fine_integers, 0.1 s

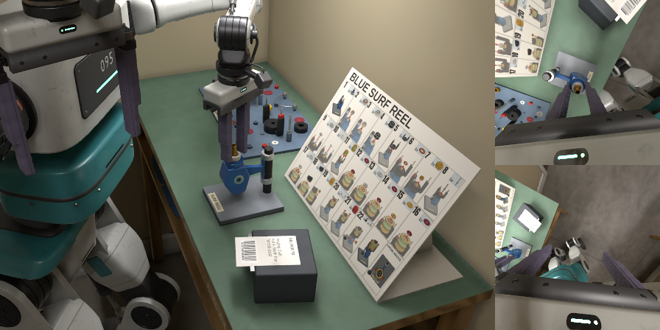R 243 -278 405, 0 0 -100, -63 -78 0, 128. L 338 143 140, 0 0 -100, -48 -88 0, 37. Base. Camera 552 -786 757, -16 81 -56, 98 20 1
24291,-27822,40464,-29575,10511,-8,12800,33796,14321,14032,-30437,7773,4,3729,0,0,0

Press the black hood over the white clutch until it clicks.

24287,-27823,40465,-29576,10511,-7,12800,33908,14685,16214,-30431,7798,-5,3783,-1,1,2
